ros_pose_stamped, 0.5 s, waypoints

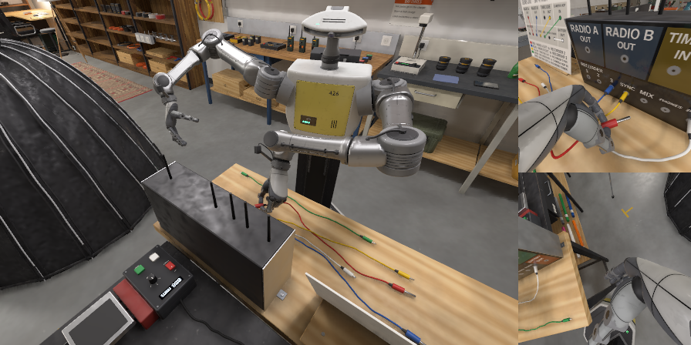R 304 -531 1021, 4 88 -47, 48 -42 -77, 104, tips 9 -10 133, 25 112 135, 7 113 135, -11 113 131. L 528 -111 928, 14 -45 -88, -80 -57 16, 1, tips 18 -38 122, 19 -63 123, 7 -49 68, -11 -47 60. Base. Camera 1075 111 1576, -71 -29 -64, -36 93 -3
right_pose: {position: {x: 0.3037, y: -0.5310, z: 1.0208}, orientation: {x: -0.832, y: -0.204, z: -0.143, w: 0.496}}
right_gripper: {position: 0.1037}
right_thumb: {thumb_x: 0.0087, thumb_y: -0.0101, thumb_z: 0.1330}
right_index: {index_x: 0.0249, index_y: 0.1124, index_z: 0.1349}
right_middle: {middle_x: 0.0065, middle_y: 0.1128, middle_z: 0.1353}
right_ring: {ring_x: -0.0114, ring_y: 0.1132, ring_z: 0.1313}
left_pose: {position: {x: 0.5276, y: -0.1110, z: 0.9284}, orientation: {x: 0.871, y: -0.427, z: 0.169, w: 0.177}}
left_gripper: {position: 0.0014}
left_thumb: {thumb_x: 0.0177, thumb_y: -0.0381, thumb_z: 0.1216}
left_index: {index_x: 0.0193, index_y: -0.0626, index_z: 0.1229}
left_middle: {middle_x: 0.0071, middle_y: -0.0487, middle_z: 0.0677}
left_ring: {ring_x: -0.0109, ring_y: -0.0467, ring_z: 0.0605}
base: {forward: 0.0000, left: 0.0000, turn_left: 0.000}

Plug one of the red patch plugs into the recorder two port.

right_pose: {position: {x: 0.3036, y: -0.5307, z: 1.0210}, orientation: {x: -0.832, y: -0.204, z: -0.143, w: 0.496}}
right_thumb: {thumb_x: 0.0088, thumb_y: -0.0099, thumb_z: 0.1331}
right_index: {index_x: 0.0249, index_y: 0.1122, index_z: 0.1349}
right_middle: {middle_x: 0.0065, middle_y: 0.1127, middle_z: 0.1354}
right_ring: {ring_x: -0.0114, ring_y: 0.1131, ring_z: 0.1314}
left_pose: {position: {x: 0.5857, y: -0.0178, z: 0.9283}, orientation: {x: 0.956, y: -0.172, z: 0.177, w: 0.160}}
left_gripper: {position: 0.0000}
left_thumb: {thumb_x: 0.0185, thumb_y: -0.0527, thumb_z: 0.1159}
left_index: {index_x: 0.0217, index_y: -0.0490, index_z: 0.1157}
left_middle: {middle_x: 0.0071, middle_y: -0.0481, middle_z: 0.0679}
left_ring: {ring_x: -0.0109, ring_y: -0.0468, ring_z: 0.0605}
